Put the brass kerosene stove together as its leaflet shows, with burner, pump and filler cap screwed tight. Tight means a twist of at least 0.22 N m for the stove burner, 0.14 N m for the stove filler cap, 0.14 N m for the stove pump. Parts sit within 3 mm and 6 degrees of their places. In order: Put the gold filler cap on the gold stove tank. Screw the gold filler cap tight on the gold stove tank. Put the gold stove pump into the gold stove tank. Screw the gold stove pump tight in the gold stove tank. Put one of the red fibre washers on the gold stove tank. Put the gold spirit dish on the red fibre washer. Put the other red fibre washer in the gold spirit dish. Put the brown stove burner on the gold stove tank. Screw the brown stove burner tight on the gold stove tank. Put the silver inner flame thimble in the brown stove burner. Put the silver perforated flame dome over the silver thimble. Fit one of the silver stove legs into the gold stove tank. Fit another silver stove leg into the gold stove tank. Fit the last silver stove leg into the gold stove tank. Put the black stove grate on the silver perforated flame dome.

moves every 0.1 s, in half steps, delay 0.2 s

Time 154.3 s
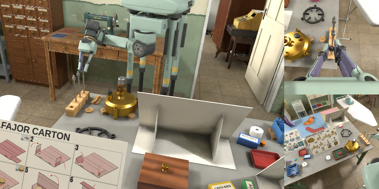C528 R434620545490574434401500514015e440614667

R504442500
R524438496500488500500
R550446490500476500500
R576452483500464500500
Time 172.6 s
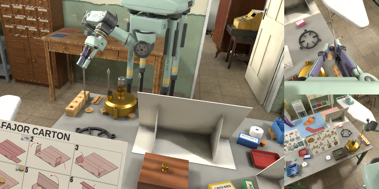C528 R447601514462574445418500557015e431574624

R606474459500478500500
R602488459500480500500e503498414
R596498463498482500500e503512414
R570506472498488498500e504514434
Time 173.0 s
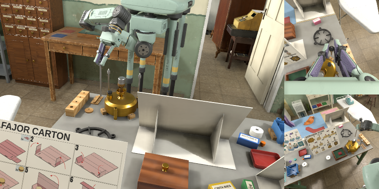C528 R468595506470574441410499545015e431573607

R548508482500492500500
R522504494500496500500
hold
hold
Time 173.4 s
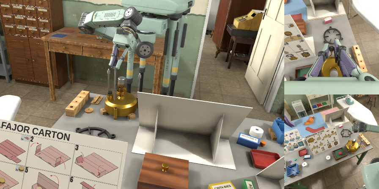C528 R482596501475574438407499537015e432574597

hold
hold
hold
R500512498
R500524498
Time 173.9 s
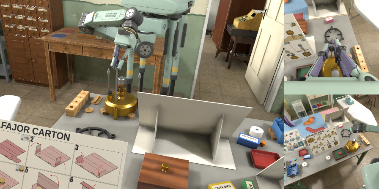C528 R482596501475574438407500537015e432574598

R500534500
R498534500
R498532500
R500528500
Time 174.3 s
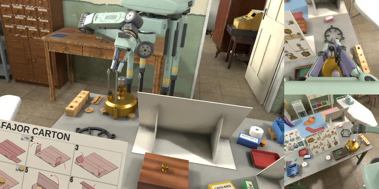C528 R482601501475574438407500537015e431577598

R500522500
R500522500
R500526502
R500534500
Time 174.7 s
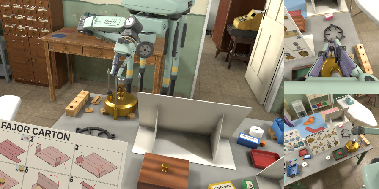C528 R481607501475574438407500537015e430579598

R500538500
R502538500
R502534502
R500528502
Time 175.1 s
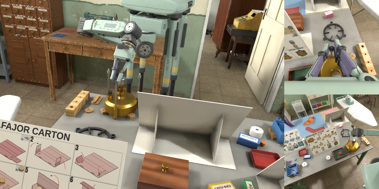C528 R481613501475574438407500537015e429582598

R500518500
hold
hold
hold
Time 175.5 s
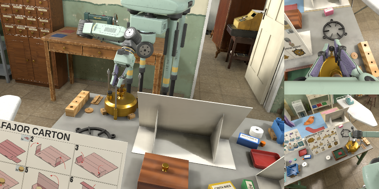C528 R482619501475574438407500537015e429583598

hold
hold
R498498500
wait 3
R500500500500500500511
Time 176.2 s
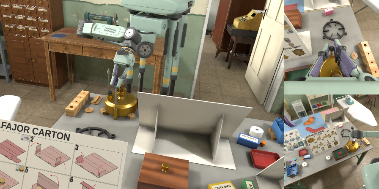C528 R481618501475574438407500537015e429583598

hold
hold
hold
R502496506
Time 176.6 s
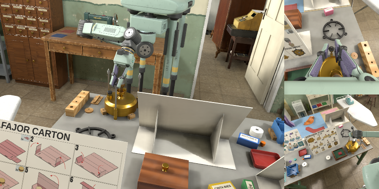C528 R481618501475574438407500537025e429583598

R506486514
R506480516
R502480510504498498500
R488498486508496496540
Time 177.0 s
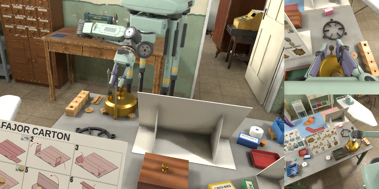C528 R482616502475574438407500537026e429582599

R468522452514494494500
R456544426518492494500
R453550420520490494500
R453550420520490494500
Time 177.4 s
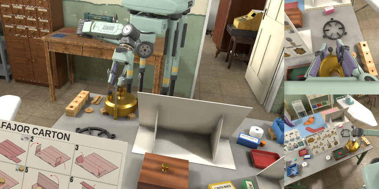C528 R478618497479579443406500534034e429585595

R451550420518490494500
R449554422518492494500
R444556426518492496500
R440558434516492496500
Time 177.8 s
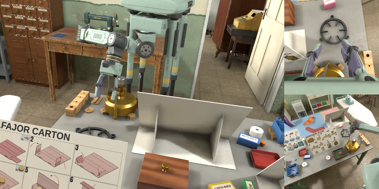C528 R468628480487588454404500527066e431591584

R436560444514492496500
R434562456512494498500
R434560466510496498500
R442550476508496500500
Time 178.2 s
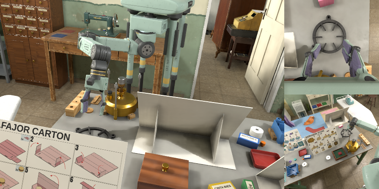C528 R456640468492593464402501522066e434597574

R458536484506498500500
R476522492502498500500
hold
hold
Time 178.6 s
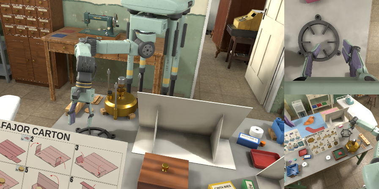C528 R446650463494595470402500520066e436601570

hold
hold
R498514494
R496530488
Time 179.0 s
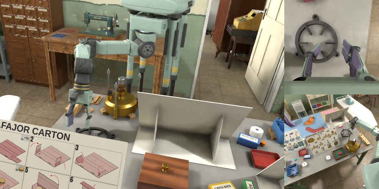C528 R445650463494595469402500519066e435601571

R498546490
R498548494
R498538498
R500524500
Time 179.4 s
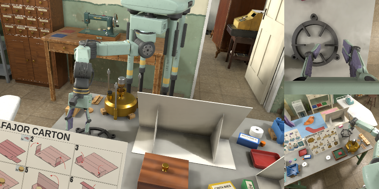C528 R445658461494595470402500519066e436605569

R500512500
hold
hold
R500500500500500500472
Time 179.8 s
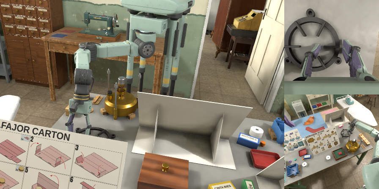C528 R445662461494595469402500519066e436607569

hold
hold
hold
hold
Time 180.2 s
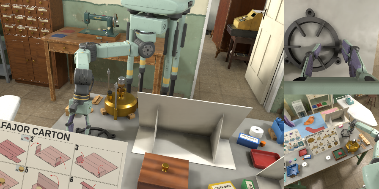C528 R444662461494595469402500519056e436607569

hold
hold
hold
hold
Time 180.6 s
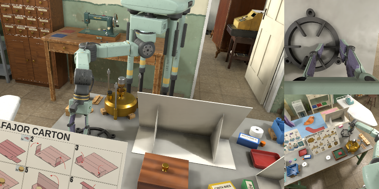C528 R445662461494595469402500519048e436607569

hold
R500490500
R500480500
R504460502
R510444508
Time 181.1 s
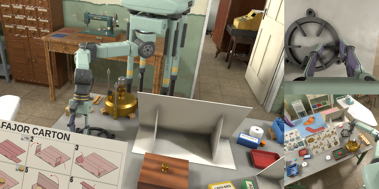C528 R444661461494595470402499519048e436606569

R516426516
R522418524e494468516
R526412526
R526412526
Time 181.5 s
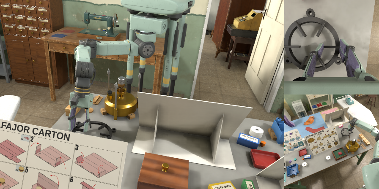C528 R447650463493595470402499519048e435600571

R526408526
R528408528
R528410528
R528412528
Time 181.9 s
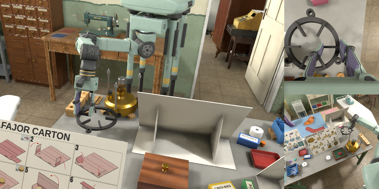C528 R452632469493595469402499519048e435591574

R528412532
R530418538
R532424550
R536434560
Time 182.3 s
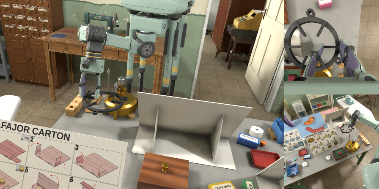C528 R457615475493595469402499519048e436582577

R536452570
R537466578
R535480586e482498554
R531488590
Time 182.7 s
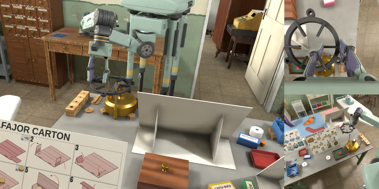C528 R465603487493595469402499519048e435576586

R525494590
R521498590
R515502590
R509506588
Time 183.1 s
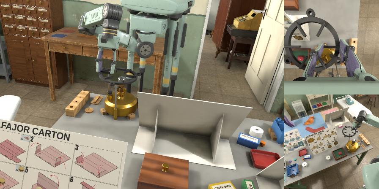C528 R470601505493595469402499519048e431576599

R502508574
R498508562
R498506544
R498502528
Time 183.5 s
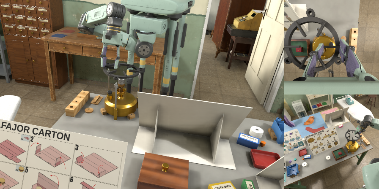C528 R472603522493595469402499519048e428579612

R498500514
R500498506
hold
hold
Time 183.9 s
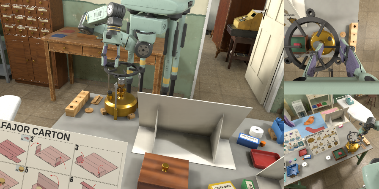C528 R471604527493595470402499519048e428581615

R500502500500500496500
R500510500
R502520502
R502524502498500496500
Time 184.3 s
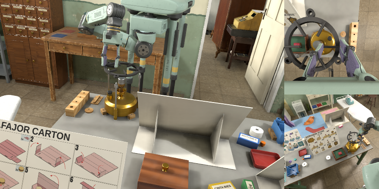C528 R471605527494595470402500519048e428581615

R500520502
R500514500
R500512500
R500512500
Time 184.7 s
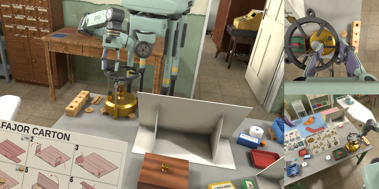C528 R471610527495595469402501519048e427584616

R500510502
R500508502
R500504502
hold
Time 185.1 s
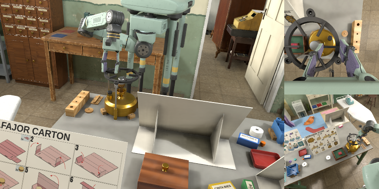C528 R471613527495595469402501519048e426586616

hold
hold
R502500500500500500510
hold
R500500500
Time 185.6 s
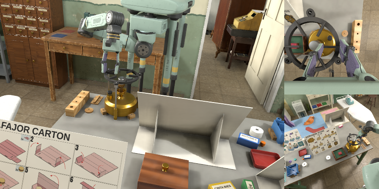C528 R471613527495595469402501519048e426586616

hold
R500492500
R500476502
R504456516494502502540
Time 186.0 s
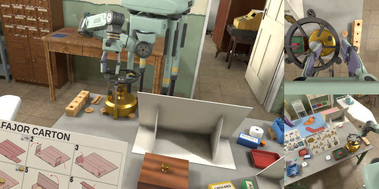C528 R471613527495595469402501519058e426585616

R512438540482506504540e506488540
R520428560474510506540e506492562
R522428568470512508500e510492574
R520440564472512508500e512496564
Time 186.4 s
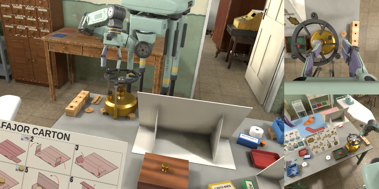C528 R473603533492592462402501522070e428583623

R514458548480508506500e510498548
R508476526490504504500e506496528
R502490510496502502500e504496512
Re500502500
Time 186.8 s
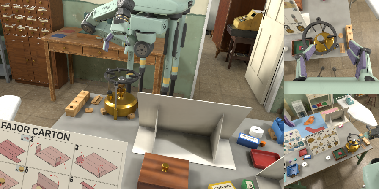C528 R476592544484584447404500529100e430582634

hold
R500500500
hold
hold
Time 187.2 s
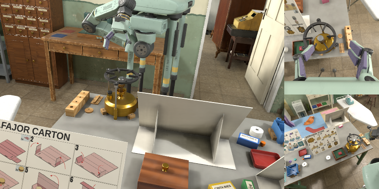C528 R476591545484583447404500529100e430582634

hold
hold
hold
hold
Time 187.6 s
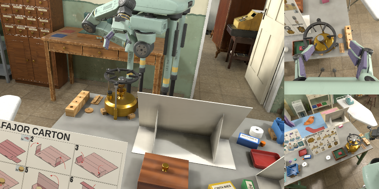C528 R476591545484583447404500529100e430582634

hold
hold
hold
hold
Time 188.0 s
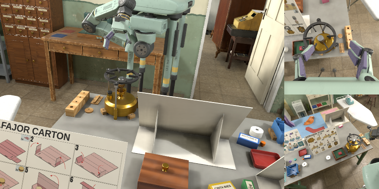C528 R476591545484583447404500529100e430582634

done
